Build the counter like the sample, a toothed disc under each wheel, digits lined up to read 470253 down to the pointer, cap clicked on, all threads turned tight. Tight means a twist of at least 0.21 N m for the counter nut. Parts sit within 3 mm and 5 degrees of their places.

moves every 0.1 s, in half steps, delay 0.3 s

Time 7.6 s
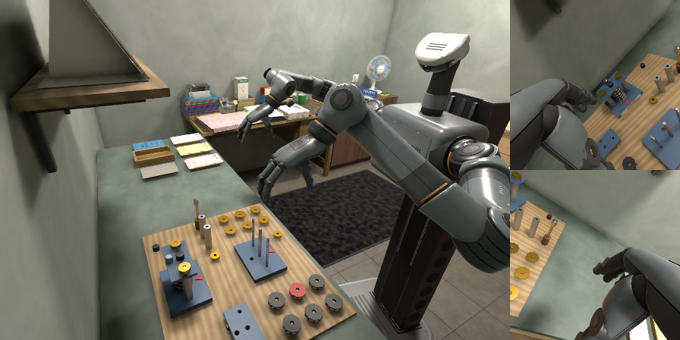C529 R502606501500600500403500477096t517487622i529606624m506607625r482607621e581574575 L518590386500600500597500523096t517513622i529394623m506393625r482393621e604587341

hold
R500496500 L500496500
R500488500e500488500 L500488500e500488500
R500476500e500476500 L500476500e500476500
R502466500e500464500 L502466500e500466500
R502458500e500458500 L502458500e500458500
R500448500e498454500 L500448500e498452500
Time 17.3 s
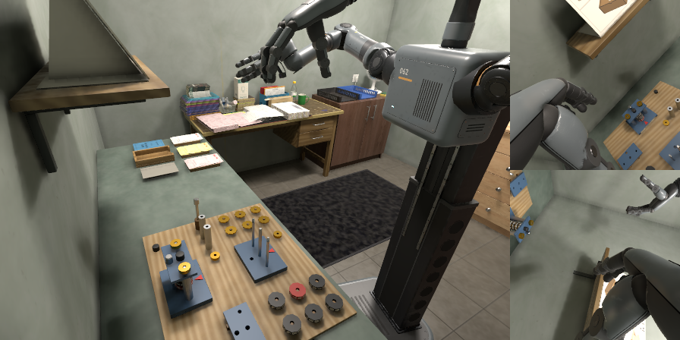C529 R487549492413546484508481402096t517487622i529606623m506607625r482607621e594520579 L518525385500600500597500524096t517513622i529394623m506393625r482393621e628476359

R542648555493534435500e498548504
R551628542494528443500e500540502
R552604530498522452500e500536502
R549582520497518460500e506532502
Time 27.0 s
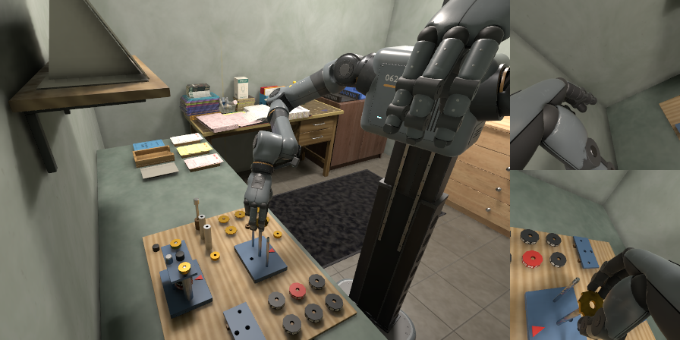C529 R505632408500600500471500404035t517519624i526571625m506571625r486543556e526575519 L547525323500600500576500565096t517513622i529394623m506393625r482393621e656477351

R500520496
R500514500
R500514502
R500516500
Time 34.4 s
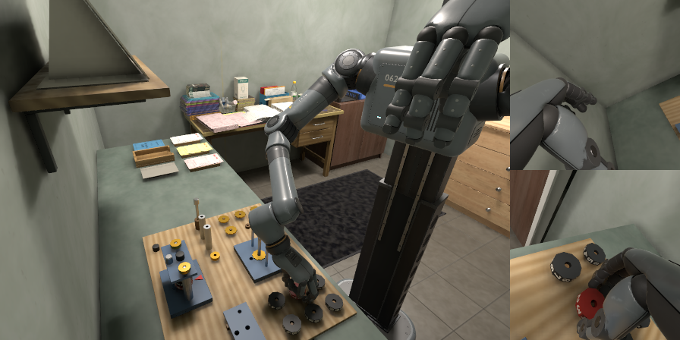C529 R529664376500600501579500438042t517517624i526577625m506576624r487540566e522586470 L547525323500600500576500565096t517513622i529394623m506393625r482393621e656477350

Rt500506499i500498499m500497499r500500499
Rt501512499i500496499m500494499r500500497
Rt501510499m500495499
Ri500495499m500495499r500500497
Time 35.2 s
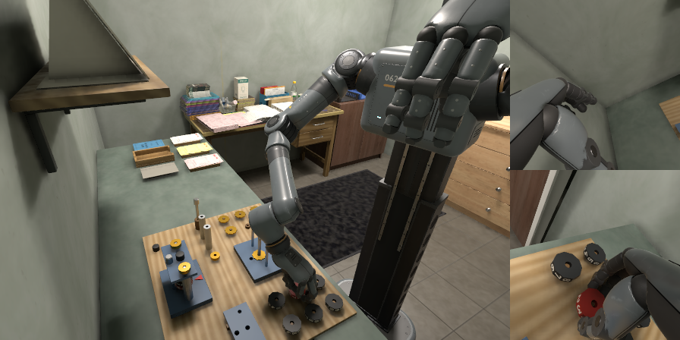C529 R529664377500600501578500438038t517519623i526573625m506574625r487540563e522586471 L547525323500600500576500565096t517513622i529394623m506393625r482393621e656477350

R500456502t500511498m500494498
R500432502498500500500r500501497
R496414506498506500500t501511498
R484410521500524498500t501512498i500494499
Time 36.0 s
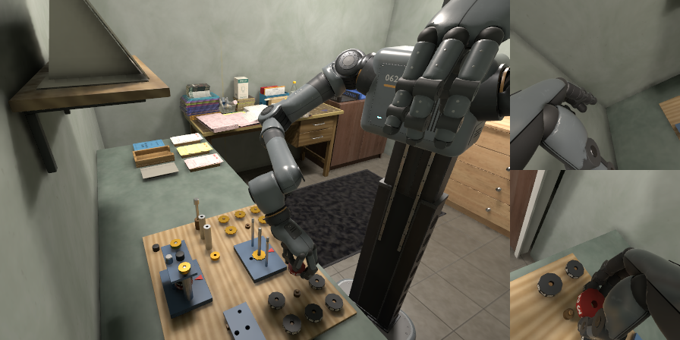C529 R527642379500600500570500429038t517519623i526573625m506574625r487541557e517580479 L547526323500600500576500565096t517513622i529394623m506393625r482393621e656477350

R454474557500568498500
R454476555500568500500
R454476555500568500500
R454478557500568500500
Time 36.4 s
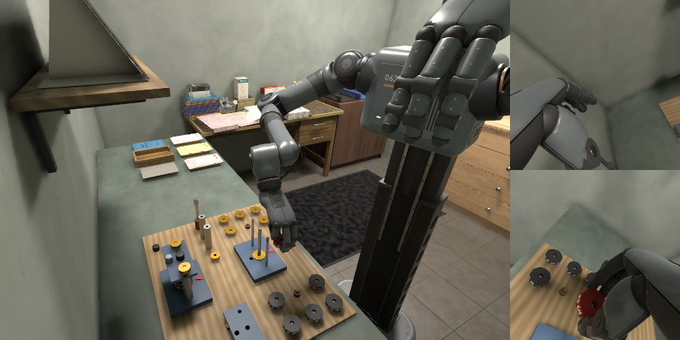C529 R517632392500600500528500404038t517519623i526573625m506574624r486543556e516575500 L546525324500600500576500565096t517513622i529394623m506393625r482393621e656477350

R456488555500564498500
R471510536500542500500
R487528513502518500500
R496524502502506500500
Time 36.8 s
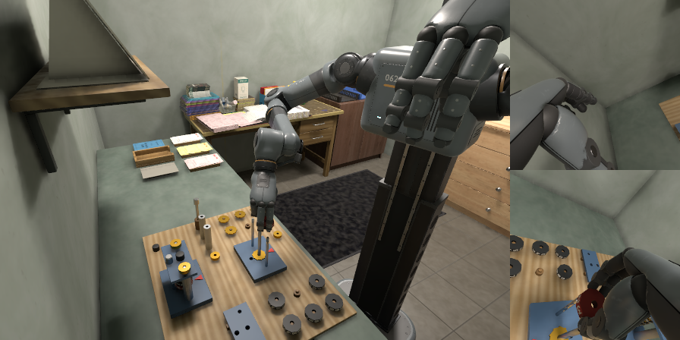C529 R507627404500600500478500403038t517519623i526573625m506574624r486543556e523574516 L547525323500600500576500565096t517513622i529394623m506393625r482393621e656477350

hold
hold
hold
R500510502500498500500
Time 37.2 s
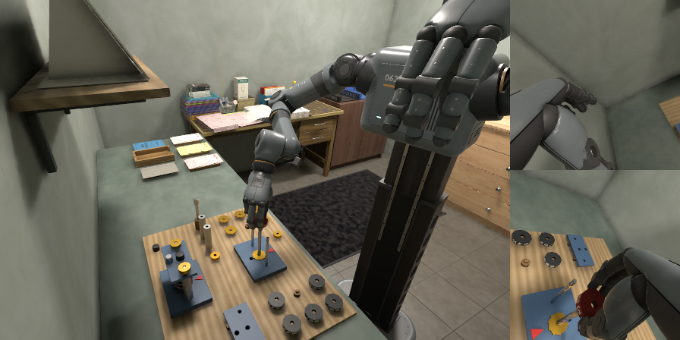C529 R504631407500600500464500407038t517519623i526573625m506574624r486543556e527577519 L547525323500600500576500565096t517513622i529394623m506393625r482393621e656477350

R500520500
R500520498
R500514500
R500514500
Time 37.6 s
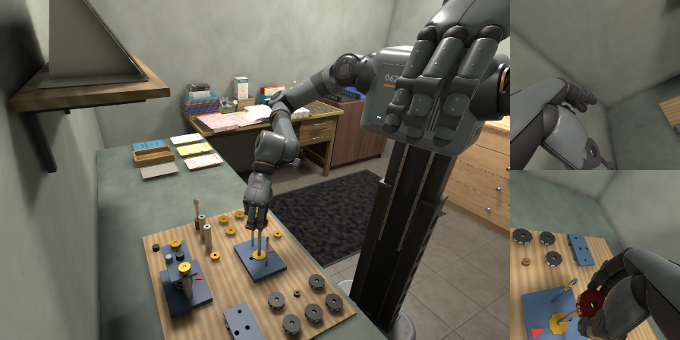C529 R504632408500600500465500406038t517519623i526573625m506574624r486543556e527577519 L547525323500600500576500565096t517513622i529394623m506393625r482393621e656477350

R500516500
R500522500
R500530500502500498500
R500546500
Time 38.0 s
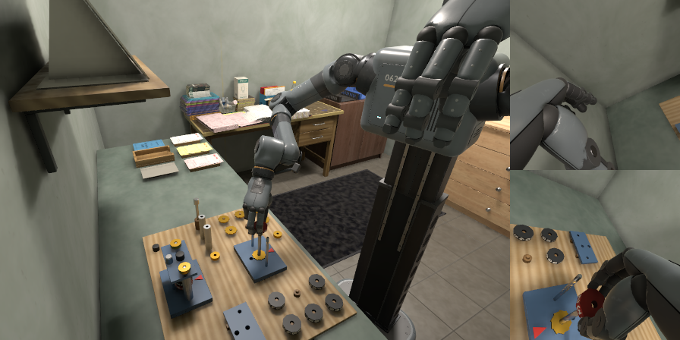C529 R504636407500600500465500406038t517519623i526573625m506574624r486543556e528578518 L547525323500600500576500565096t517513622i529394623m506393625r482393621e656477350

R500558500504500498500
R500564500
R498562500504500500500
R500550500504500500500
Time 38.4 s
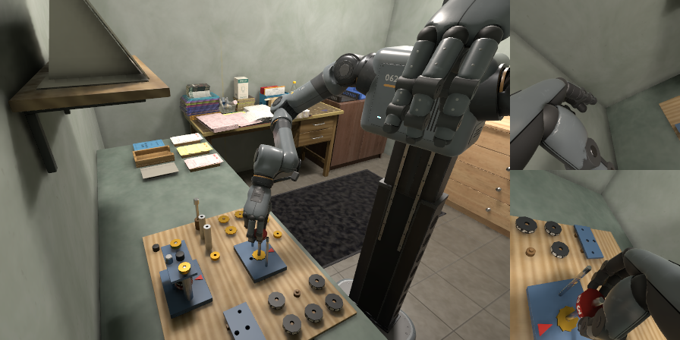C529 R504644407501600502465502406038t517519623i526573625m506574624r486543556e529581517 L547525323500600500576500565096t517513622i529394623m506393625r482393621e656477350

R500536500
R500524500
R500516500
hold
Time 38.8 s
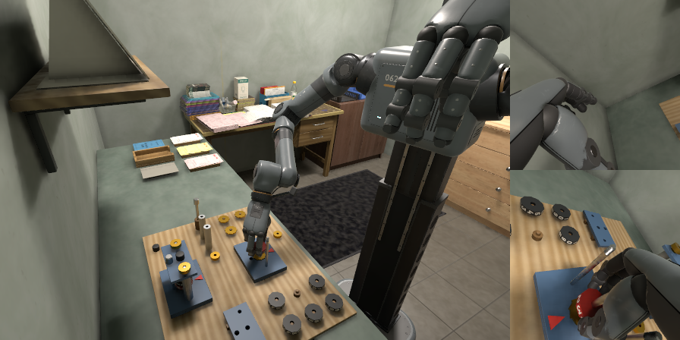C529 R504656407501600505465505406038t517519623i526573625m506573624r486543556e531586513 L547525323500600500576500565096t517513622i529394623m506393625r482393621e656477350

hold
R500500500
hold
hold
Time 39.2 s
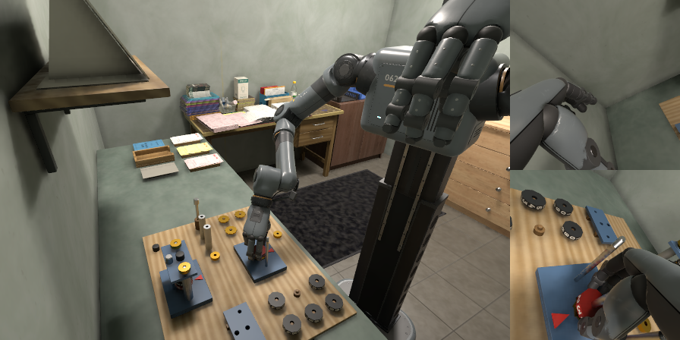C529 R504659407501600505465505406038t517519623i526573625m506573624r486543556e532588512 L547525323500600500576500565096t517513622i529394623m506393625r482393621e656477350

R500500500500500498500
Rt501507499i500497499m500497499
Rt500499500i500499500m500499500
R500498500i500501500m500501500
Rt500498500i500502500m500502500
Rt500498500i500502500m500503500
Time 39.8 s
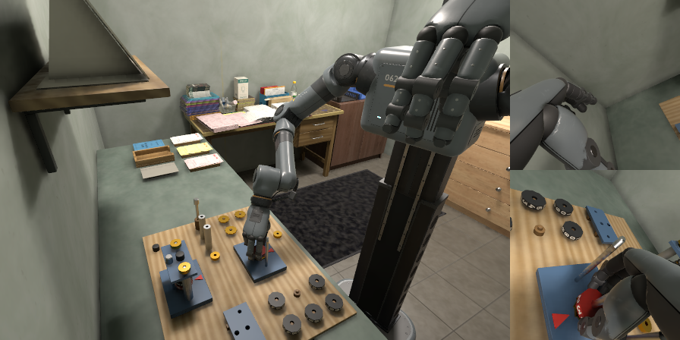C529 R504659407502600505465505406038t517519623i526573625m506574624r486543556e532588512 L547525323500600500576500565096t517513622i529394623m506393625r482393621e656477350

Rt500498500i500503500m500503500
Rt500493500i501509500m500508500r500498504
Rt500494500r500499505
Rr500499505
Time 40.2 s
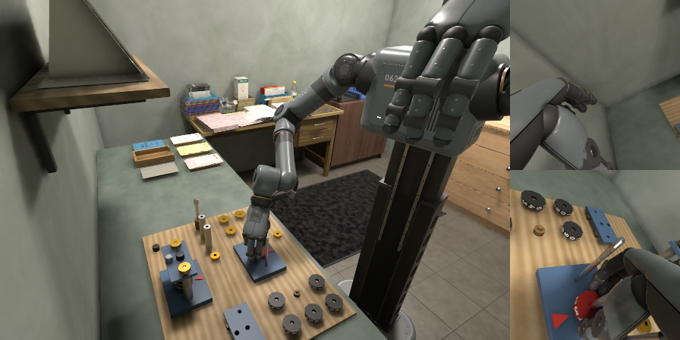C529 R504659407502600505465505406043t517516624i526575625m506576625r486543556e532588512 L547525323500600500576500565096t517513622i529394623m506393625r482393621e656477350

Rr500499506
hold
Rr500499504
hold
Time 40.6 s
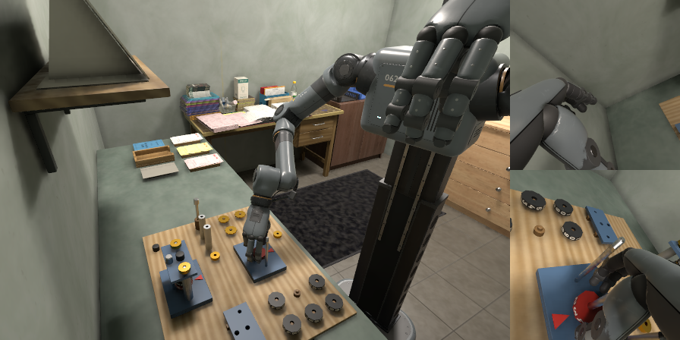C529 R504659407502600505465505406057t516510624i527583625m506583625r487542561e532588512 L547525323500600500576500565096t517513622i529394623m506393625r482393621e656477350

Rr500499502
hold
R500498500
R500488500
R500470502
R500448502
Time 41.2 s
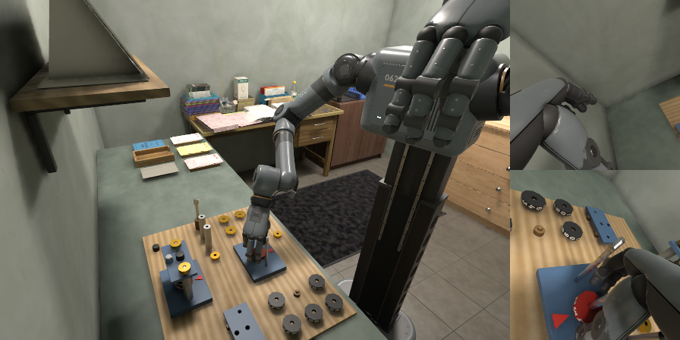C529 R504659407502600505465505406057t516510624i527583625m506584625r487540567e532588512 L547525323500600500576500565096t517513622i529394623m506393625r482393621e656477350

R500426500
R500414500
R500410500
R501412508500502500500
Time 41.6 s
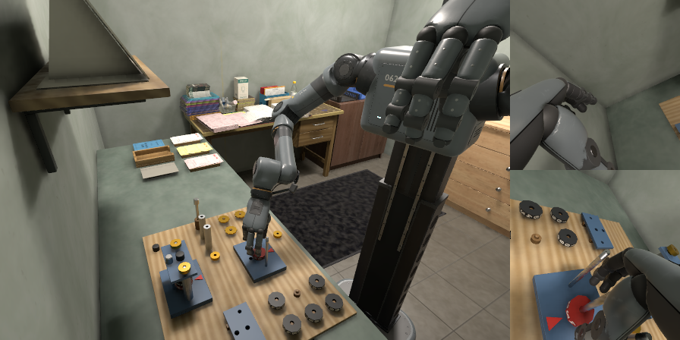C529 R504651407502600505465505406057t516510624i527583625m506584625r487540567e531585514 L547525323500600500576500565096t517513622i529394623m506393625r482393621e656477350

R502416522500508500500
R506446551500516500500
R510492581498528500500
R510526603498536502500
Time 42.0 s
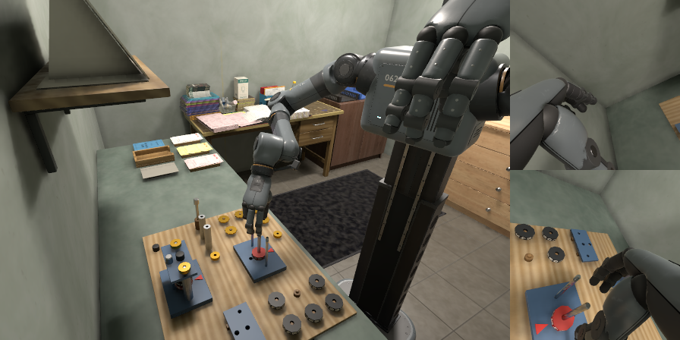C529 R504631408502600504464505407057t516510624i527583625m506584625r487540567e527578517 L547525323500600500576500565096t517513622i529394623m506393625r482393621e656477350

R510542609498536502500
R510548607498536502500
R508550603498536502500e588488561
R507554591498532502500
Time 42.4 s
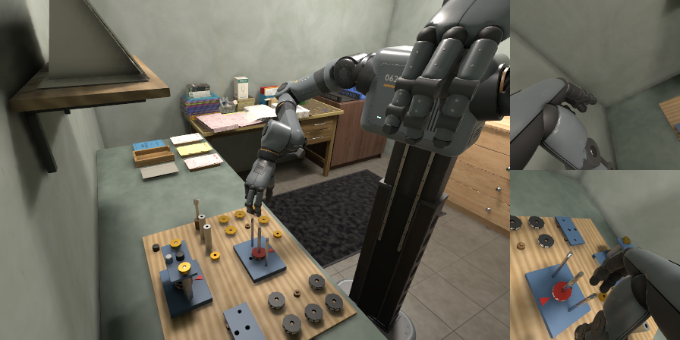C529 R506630426502600502444503417057t516510624i527584625m506584625r487540567e535571531 L547525323500600500576500565096t517513622i529394623m506393625r482393621e656477350

R506562579500528502500
R506568559500520502500
R504574530500510500500
R501570510500504500500
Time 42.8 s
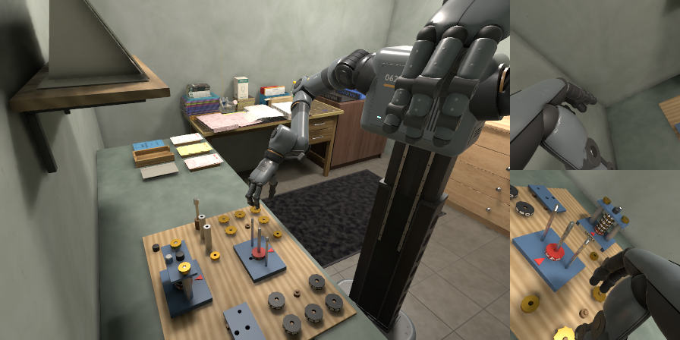C529 R508641447501600500425500433057t516510624i527584625m506584625r487540567e553569545 L547525323500600500576500565096t517513622i529394623m506393625r482393621e656477350

R498554502
R500532500
R500512500
hold
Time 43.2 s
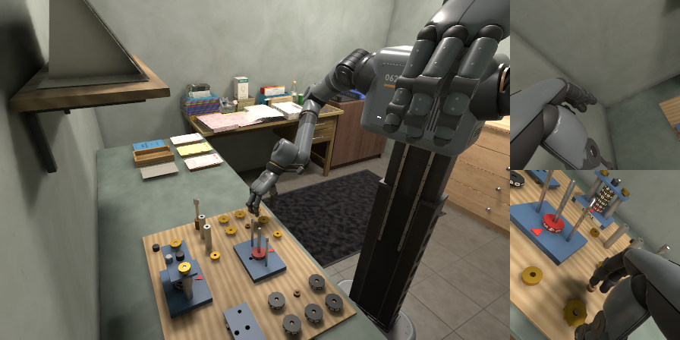C529 R509656454500600500421500439057t516510624i527584625m506584625r487540567e564576545 L547525323500600500576500565096t517513622i529394623m506393625r482393621e656477350

hold
R500500500
R502508498t500505500i500495500m500495500
R506524496502498500500
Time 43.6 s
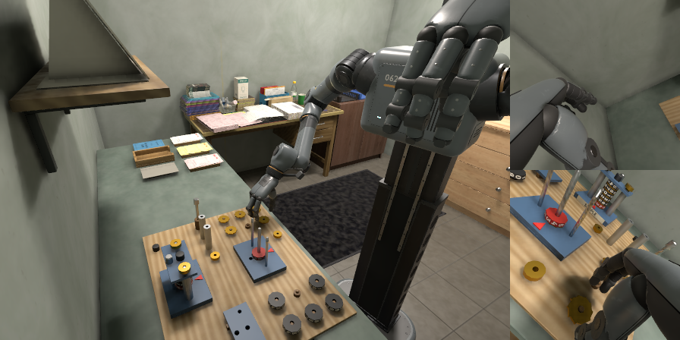C529 R509659454500600500421500439057t516510624i527584625m506584625r487540567e566578544 L547525323500600500576500565096t517513622i529394623m506393625r482393621e656477350

R506530496t500505500i500495500m500495500e499512492
R504528498500498500500t500504500i500495500m500495500e499510492
R502520500t500504500i500495500m500495500
Rt500504500i500495500m500495500
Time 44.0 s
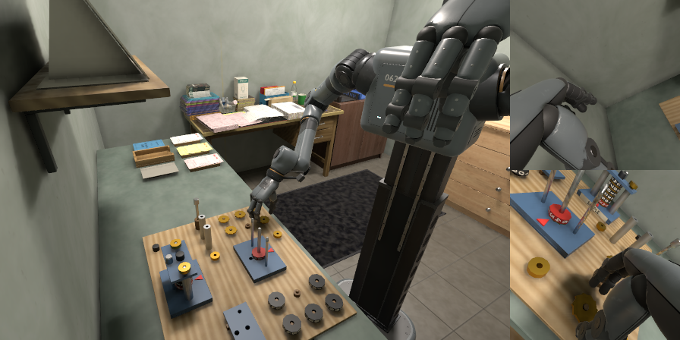C529 R509662453500600500421500438050t516513624i527579625m506580625r487540567e566580543 L547525323500600500576500565096t517513622i529394623m506393625r482393621e656477350

Rt500504500i500495500m500495500
Rt500504500i500495500m500495500
R500500500t500499500i499495500m500498500
Rt501503499i500499499
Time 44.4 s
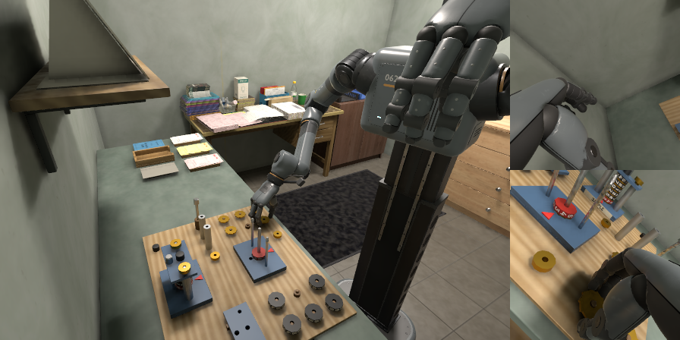C529 R510666453500600500422500438040t517518624i526574625m506574625r487540567e566582541 L547525323500600500576500565096t517513622i529394623m506393625r482393621e656477350

Rt501509499i500497499m500497499r500500498
Rt501514498i500495499m500494498r500500497
hold
Rt501513498i499493499m500492498r500500497
Ri499492499r500500497
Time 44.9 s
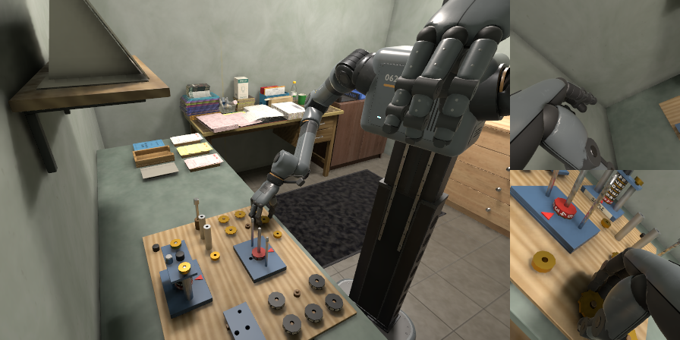C529 R510666453500600500422500438036t517519623i526572624m506572625r487540566e566582541 L547525323500600500576500565096t517513622i529394623m506393625r482393621e656477350

R500496500r500500497
R500490500t501513498r500500497
R500480502
R500464502r500500497
R500442500
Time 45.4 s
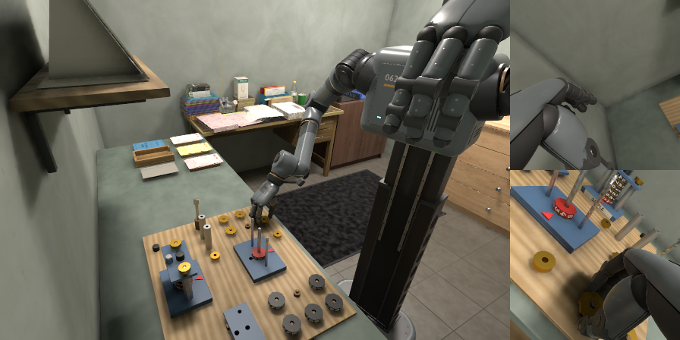C529 R510665453500600500422500438035t517520624i526571625m506572625r487540562e566582542 L547525323500600500576500565096t517513622i529394623m506393625r482393621e656477350

R500420496
R497410482t501514497i500494498r500501499
R495412458
R491424429e442510474
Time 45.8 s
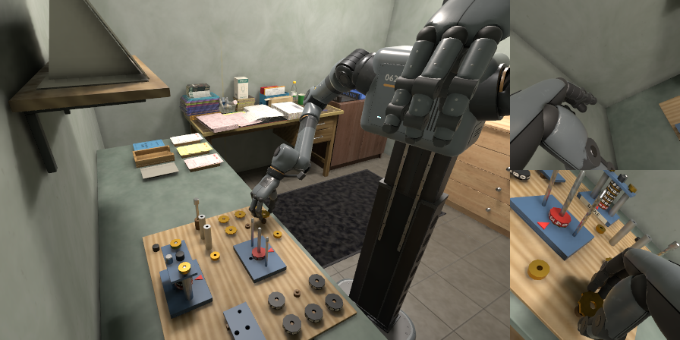C529 R510658453500600500422500438035t517519624i526571625m506571625r487540558e565577544 L547525323500600500576500565096t517513622i529394623m506393625r482393621e656477350

R487440405r500501499e430538447
R486454391e428558424
R487462385e433562409
R485466385t500514498r500502499e438558397
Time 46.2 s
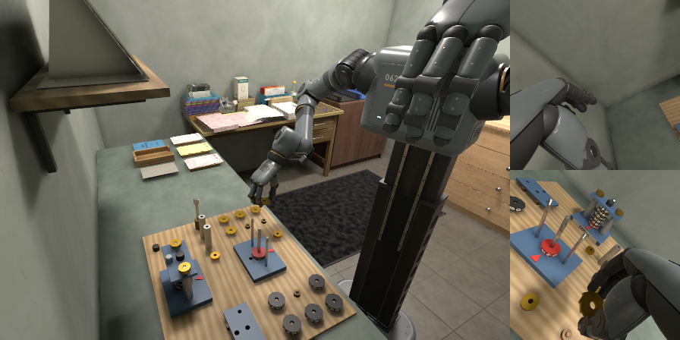C529 R509639445500600500422500438035t517520623i526571624m506571625r487541557e556574544 L547525323500600500576500565096t517513622i529394623m506393625r482393621e656477350

R487468385e444550389
R491486409498500500500e463534413
R496512454
R499524488
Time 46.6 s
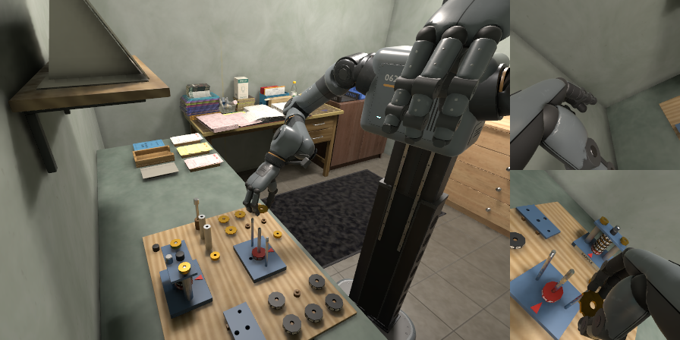C529 R505631420500600501422501438035t517520623i526571624m506571625r487542557e541586524 L546525323500600500576500565096t517513622i529394623m506393625r482393621e656477350

R500514502
hold
L500500502
hold
